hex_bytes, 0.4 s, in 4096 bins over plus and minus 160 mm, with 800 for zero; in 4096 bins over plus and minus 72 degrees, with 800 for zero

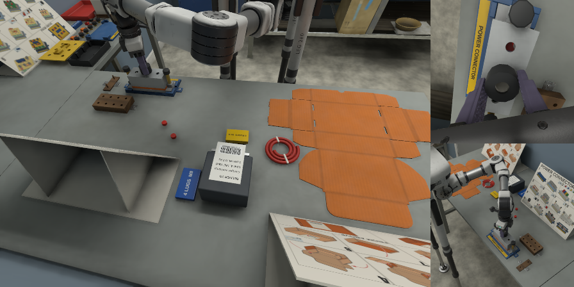R -290 427 670, 0 100 0, 27 0 -96, 41. Base. Camera 524, -6 81 59, 100 7 0

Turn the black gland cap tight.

8007FF7F57F47F7DAAB7D800800800
